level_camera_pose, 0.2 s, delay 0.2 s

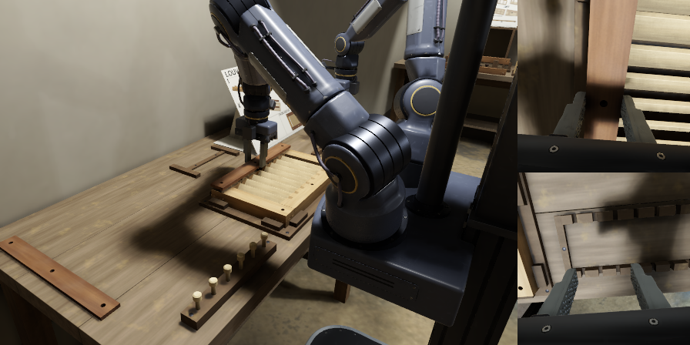R 276 375 1195, 0 100 0, 54 0 84, 60. L 1 450 988, 0 100 0, 84 0 -55, 39. Base. Camera 1338, 1 44 90, 100 -2 0
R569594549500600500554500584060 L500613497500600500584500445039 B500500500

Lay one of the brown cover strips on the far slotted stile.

L501614497500600500584500445027
